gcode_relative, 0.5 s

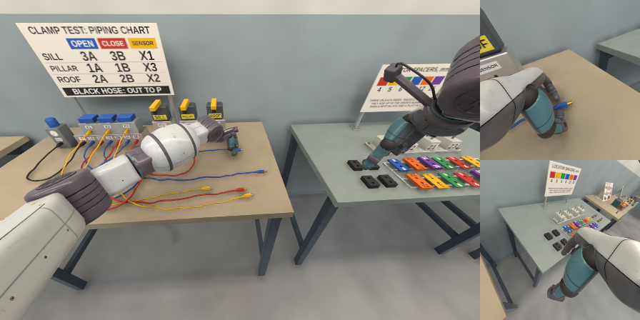R 540 -392 258, 14 17 -98, 50 -86 -7, 60, tips 22 3 153, 21 113 154, 9 54 92. L 938 -38 0, -1 -34 -94, -99 13 -4, 13, tips 24 -35 133, 26 -82 136, 9 -54 93. Base. Head -4 40. Camera 227 -6 531, 76 -5 -64, -7 -100 0

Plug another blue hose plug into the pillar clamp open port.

T1 G91 G1 X0.0 Y0.0 Z0.0 A0.0 B0.0 C0.0 S60.7
T2 G91 G1 X0.9 Y0.2 Z-3.2
